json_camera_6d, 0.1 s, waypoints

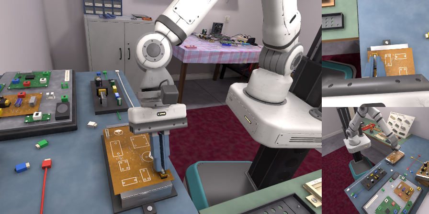R 0 118 397, 7 99 8, -93 10 -35, 5. Camera 358, 9 -86 -51
{"arm": {"position": [0.000, 0.118, 0.397], "rotation": [0.359, 0.047, -0.932, -0.931, 0.097, -0.353], "gripper": 0.005}}

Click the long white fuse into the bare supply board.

{"arm": {"position": [0.000, 0.117, 0.397], "rotation": [0.359, 0.052, -0.932, -0.931, 0.098, -0.353], "gripper": 0.015}}
